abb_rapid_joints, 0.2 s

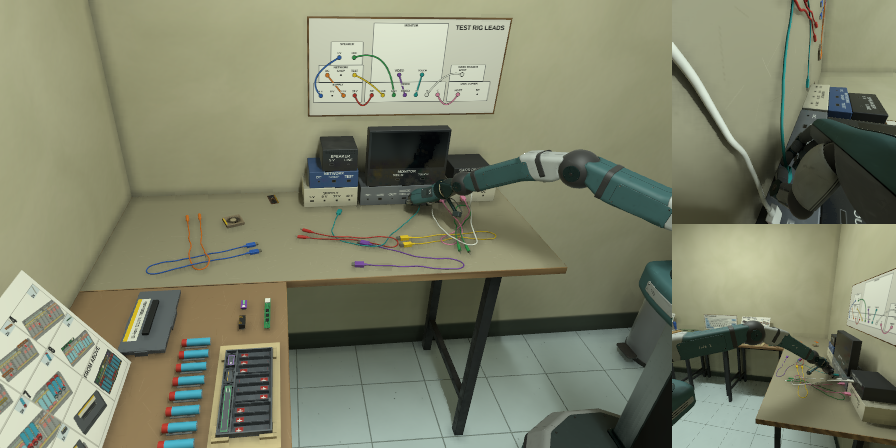R joints 54 73 50 1 -62, 531 -687 837, -13 -72 -68, 99 -16 -2, 0, tips 17 37 106, 18 57 108, 7 44 74. Torso joints 606. Base. Camera 1000 761 1633, -10 -85 -51, -99 11 2
MoveAbsJ [54.0,73.1,49.6,1.0,-61.9], vmax, fine, tool0;
g_MoveTo 0.0;
Set_thumb [17.4,36.9,106.2];
Set_index [18.5,57.0,107.6];
Set_middle [6.6,43.8,74.3];
Set_torso [606.1];
Set_base [0.0,0.0,0.0];

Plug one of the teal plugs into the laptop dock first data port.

MoveAbsJ [54.5,74.2,47.1,2.4,-61.8], vmax, fine, tool0;
Set_thumb [17.0,36.6,106.8];
Set_index [18.1,58.1,108.3];
Set_middle [6.6,44.0,74.6];
